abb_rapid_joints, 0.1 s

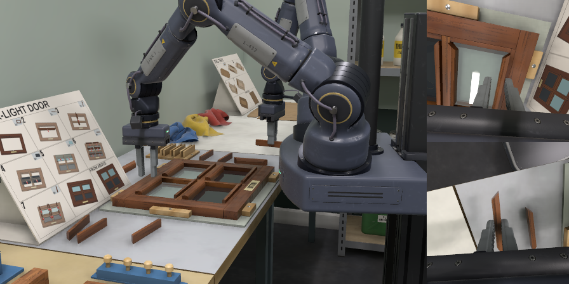R joints 48 13 -7 138 -39 16 2, 198 -397 70, 1 -1 -100, 33 94 0, 11. L joints -16 58 7 83 -32 51 -53, 512 19 76, -1 0 -100, 99 -12 -1, 22. Torso joints 571. Base. Camera 201 1331 460, 11 -97 -22, -99 -11 -1
T_ROB_R: MoveAbsJ [47.8,12.5,-6.6,137.9,-39.0,16.1,1.7], vmax, fine, tool0;
T_ROB_R: g_MoveTo 10.8;
T_ROB_L: MoveAbsJ [-16.1,58.4,7.0,83.0,-32.4,51.4,-53.1], vmax, fine, tool0;
T_ROB_L: g_MoveTo 21.8;
Set_torso [570.8];
Set_base [0.0,0.0,0.0];

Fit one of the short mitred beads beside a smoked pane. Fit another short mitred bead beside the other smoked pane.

T_ROB_R: MoveAbsJ [36.0,10.9,-3.8,142.4,-47.0,19.9,22.4], vmax, fine, tool0;
T_ROB_R: g_MoveTo 0.0;
T_ROB_L: MoveAbsJ [-16.0,54.2,1.8,87.6,-27.9,48.5,-37.0], vmax, fine, tool0;
